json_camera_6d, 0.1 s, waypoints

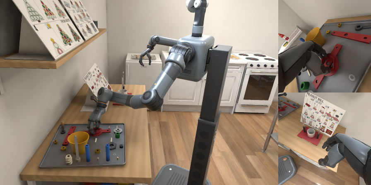R 63 -249 1753, 18 97 13, -98 18 4, 40, tips 17 18 124, 26 75 125, 6 75 124, -15 75 121. L -269 221 1218, -3 92 39, 34 -36 87, 43, tips 15 -16 124, 26 -74 125, 6 -77 125, -14 -43 57. Base. Camera 739, 3 -92 -40
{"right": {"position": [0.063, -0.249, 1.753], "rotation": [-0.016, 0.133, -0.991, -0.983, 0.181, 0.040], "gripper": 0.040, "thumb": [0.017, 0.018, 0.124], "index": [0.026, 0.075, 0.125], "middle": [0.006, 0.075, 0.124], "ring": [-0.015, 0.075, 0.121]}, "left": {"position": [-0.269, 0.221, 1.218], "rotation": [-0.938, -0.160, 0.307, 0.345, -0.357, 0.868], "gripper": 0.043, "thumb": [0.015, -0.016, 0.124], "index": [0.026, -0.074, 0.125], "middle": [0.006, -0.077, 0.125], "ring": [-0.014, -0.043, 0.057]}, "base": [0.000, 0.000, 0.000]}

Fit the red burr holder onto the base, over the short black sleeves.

{"right": {"position": [0.064, -0.249, 1.754], "rotation": [-0.016, 0.133, -0.991, -0.983, 0.180, 0.040], "gripper": 0.039, "thumb": [0.017, 0.018, 0.124], "index": [0.026, 0.075, 0.125], "middle": [0.006, 0.074, 0.124], "ring": [-0.015, 0.076, 0.121]}, "left": {"position": [-0.268, 0.214, 1.214], "rotation": [-0.942, -0.154, 0.298, 0.334, -0.352, 0.874], "gripper": 0.029, "thumb": [0.019, -0.046, 0.116], "index": [0.025, -0.057, 0.121], "middle": [0.006, -0.061, 0.120], "ring": [-0.013, -0.043, 0.057]}, "base": [0.000, 0.000, 0.000]}
